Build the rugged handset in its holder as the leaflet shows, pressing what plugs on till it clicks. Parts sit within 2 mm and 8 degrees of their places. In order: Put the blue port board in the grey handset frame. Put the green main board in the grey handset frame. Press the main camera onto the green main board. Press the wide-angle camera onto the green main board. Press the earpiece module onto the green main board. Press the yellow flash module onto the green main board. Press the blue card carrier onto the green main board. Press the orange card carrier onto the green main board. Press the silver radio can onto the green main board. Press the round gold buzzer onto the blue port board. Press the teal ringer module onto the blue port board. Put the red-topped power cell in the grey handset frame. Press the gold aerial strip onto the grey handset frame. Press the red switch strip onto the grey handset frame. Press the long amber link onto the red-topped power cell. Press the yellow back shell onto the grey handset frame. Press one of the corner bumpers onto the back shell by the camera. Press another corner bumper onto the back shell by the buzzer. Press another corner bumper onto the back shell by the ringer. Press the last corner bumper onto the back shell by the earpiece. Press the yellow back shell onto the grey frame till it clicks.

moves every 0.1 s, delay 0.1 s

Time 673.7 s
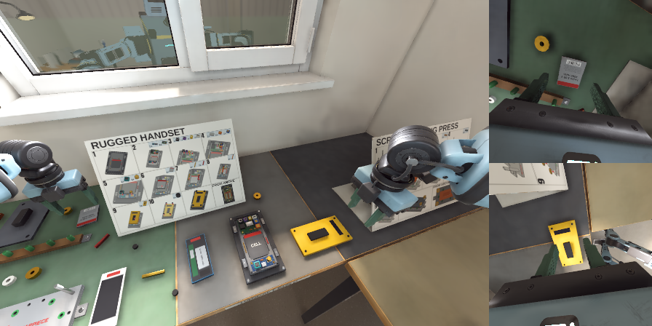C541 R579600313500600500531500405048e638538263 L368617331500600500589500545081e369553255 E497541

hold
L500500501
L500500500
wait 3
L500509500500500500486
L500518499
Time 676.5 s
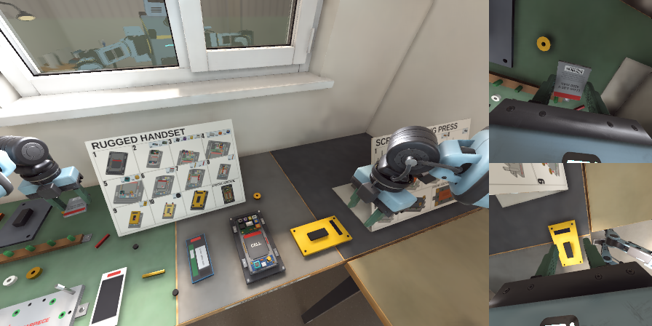C541 R579600314500600500531500405048e638538263 L368610331500600500591500542055e369552254 E497541

L515441489499528500500
L529456479499532500500
L542473470499533500500e490490481
L550487464500533500500e490494479
L553495462499533499500e492498482
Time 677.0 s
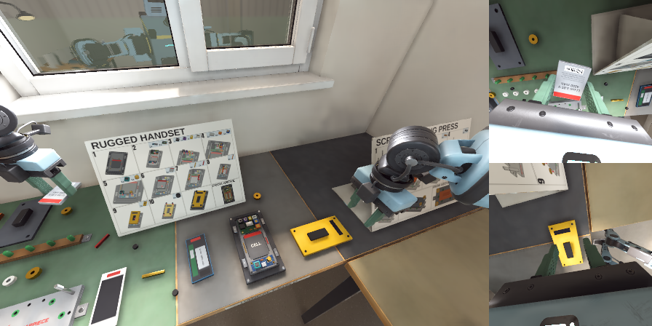C541 R579600313500600500531500405048e638538263 L383586320499600501599501489055e365543247 E497541

L554500462499533499500e495499487
L555502461499534499500
L556500461499534499500
L555502460499534499500
L556500461499534499500
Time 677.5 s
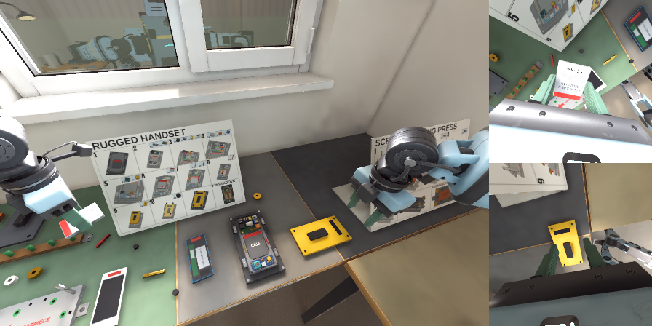C541 R579600314500600500531500405048e638538264 L411586300499600501574501433055e362543242 E497541

L557501462499534499500
L560501468499534499500e516499534
L563501476499534499500e525500547
L565500490500534499500e537500557
L567500504500534499500
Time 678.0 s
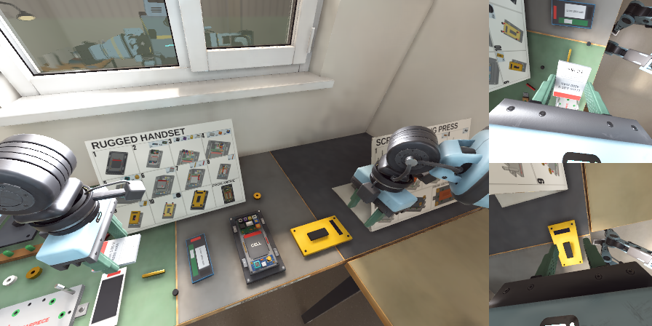C541 R579600313500600500531500405048e638538263 L443586283499600500520500402055e369543256 E497541

L566500515500534499500
L564501521499534499500
L563501524500533499500
L563501525501533500500e561498535
L563501524501534500500e561496528
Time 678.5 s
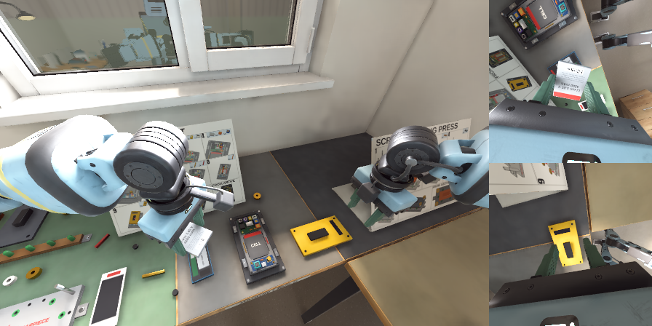C541 R579600313500600500531500405048e638538263 L477586293500600500457499409055e399545285 E497541

L562503524501534499500e560499521
L559513524501534499500e555505514
R500500500 L552527522500533499500e550512509
L535543515500530499500e532521503
L517556507501525499500e514528499
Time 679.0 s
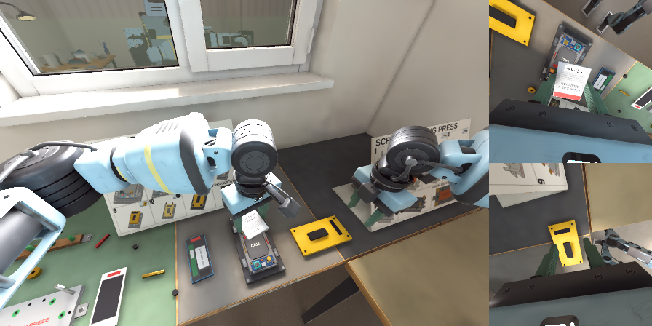C541 R579600313500600500531500405048e638538263 L507594305499600499412499452055e430546295 E497541

L505555503501514499500
L500548501
L499536501
L499526500500500500500
L499514500
